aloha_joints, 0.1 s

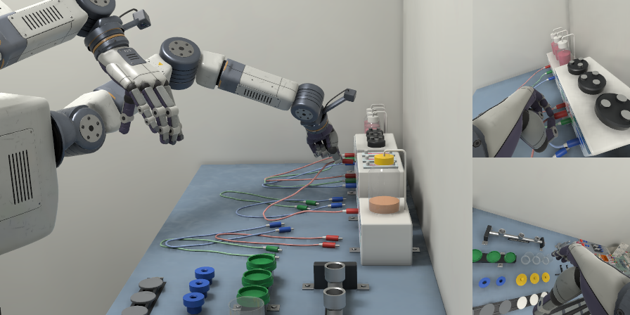R joints 124 8 -79 95 -92 101 -93, 443 76 345, 0 0 -100, 100 0 0, 96, tips 15 -12 123, 21 106 124, 4 106 125, -13 107 122, -28 104 102. L joints 13 109 -45 71 76 -59 121, 308 864 85, 30 19 -93, 61 -79 3, 0, tips 16 -37 107, 19 -52 108, 7 -45 65, -10 -42 57, -22 -41 52. Torso joints 625. Base. Camera 1346 -791 614, -62 74 -25, 77 63 -5
[0.220, 1.896, -0.779, 1.235, 1.324, -1.030, 2.105, 0.00, 0.016, -0.037, 0.107, 0.019, -0.052, 0.108, 0.007, -0.045, 0.065, -0.010, -0.042, 0.057, -0.022, -0.041, 0.052, 2.171, 0.135, -1.378, 1.663, -1.598, 1.761, -1.621, 1.00, 0.015, -0.012, 0.123, 0.021, 0.106, 0.124, 0.004, 0.106, 0.125, -0.013, 0.107, 0.122, -0.028, 0.104, 0.102, 0.625, 0.000, 0.000, 0.000]

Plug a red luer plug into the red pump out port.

[0.203, 1.869, -0.734, 1.205, 1.309, -1.046, 2.088, 0.00, 0.018, -0.044, 0.103, 0.020, -0.047, 0.105, 0.007, -0.045, 0.063, -0.010, -0.043, 0.055, -0.022, -0.042, 0.051, 2.169, 0.131, -1.380, 1.655, -1.601, 1.759, -1.625, 1.00, 0.015, -0.012, 0.123, 0.021, 0.106, 0.124, 0.004, 0.106, 0.125, -0.013, 0.107, 0.122, -0.028, 0.104, 0.102, 0.625, 0.000, 0.000, 0.000]
